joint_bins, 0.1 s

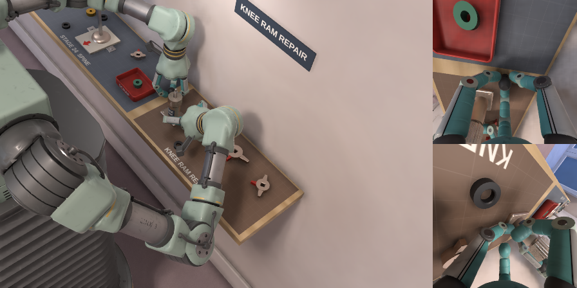R joints 33 24 -32 103 99 -98 -9, 481 -42 830, 9 68 -72, 8 72 69, 17, tips 0 11 140, 16 10 109, -16 9 109. L joints 77 19 -88 85 111 -106 -41, 524 63 837, 0 0 -100, 77 64 0, 18, tips 0 18 146, 14 -8 146, -14 -8 146. Torso joints 350. Base. Camera -84 -648 1814, 48 40 -79, 75 -65 12

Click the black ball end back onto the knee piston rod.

128 128 128 128 128 128 128 60 128 128 128 128 128 128 128 128 128 128 128 128 128 128 128 128 0 128 128 128 129 128 129 127 128 129 128 128 128 128
